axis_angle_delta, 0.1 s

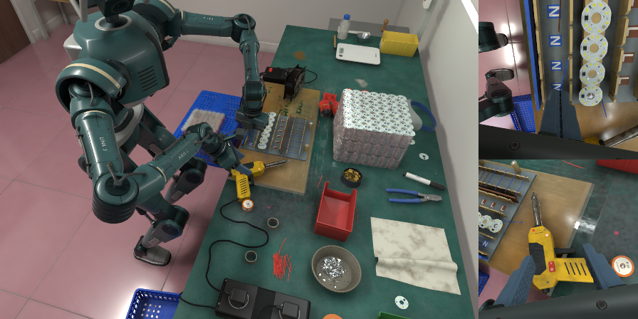R 438 -138 101, 55 31 -78, 48 -87 -1, 62. L 432 49 41, 0 0 -100, 94 -33 0, 0. Base. Camera 550 -822 868, -12 67 -73, 98 19 1

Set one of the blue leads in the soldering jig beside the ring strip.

right rotation: 0.02 -0.99 -0.14 0.1
left position: -0.1 -0.1 0.3; rotation: 0.20 0.93 0.32 0.1; gripper: 0.2
